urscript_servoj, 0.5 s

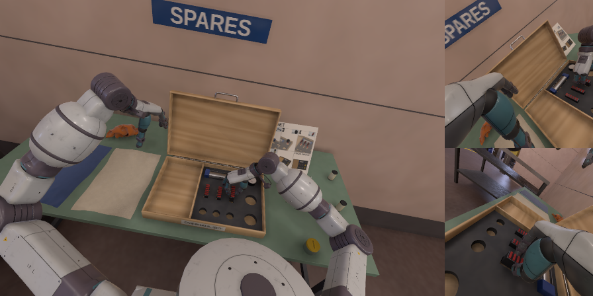R joints 107 36 -63 103 96 -74 -30, 704 10 74, 1 4 -100, -2 100 4, 14, tips 22 38 153, 29 72 155, 6 73 154. L joints 134 69 -57 105 92 -92 18, 681 378 381, 1 0 -100, -94 33 -1, 119, tips 21 14 152, 30 -130 154, 6 -130 154. Torso joints 277. Base. Camera 62 102 928, 74 0 -67, 11 -98 13
servoj([1.8616, 0.6241, -1.0945, 1.7890, 1.6750, -1.2862, -0.5264]) # right
rq_move(224) # right
set_thumb([0.022, 0.038, 0.153]) # right
set_index([0.029, 0.072, 0.155]) # right
set_middle([0.006, 0.073, 0.154]) # right
servoj([2.3338, 1.1979, -0.9998, 1.8362, 1.5996, -1.6018, 0.3185]) # left
rq_move(0) # left
set_thumb([0.021, 0.014, 0.152]) # left
set_index([0.030, -0.130, 0.154]) # left
set_middle([0.006, -0.130, 0.154]) # left
set_torso([0.277])
set_base([0.000, 0.000, 0.0000])

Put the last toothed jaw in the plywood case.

servoj([1.8557, 0.6241, -1.0948, 1.7897, 1.6755, -1.2864, -0.5364]) # right
rq_move(255) # right
set_thumb([0.026, 0.059, 0.146]) # right
set_index([0.029, 0.056, 0.149]) # right
set_middle([0.006, 0.068, 0.152]) # right
servoj([2.3340, 1.1983, -0.9996, 1.8370, 1.5999, -1.6020, 0.3188]) # left
set_thumb([0.022, 0.014, 0.152]) # left
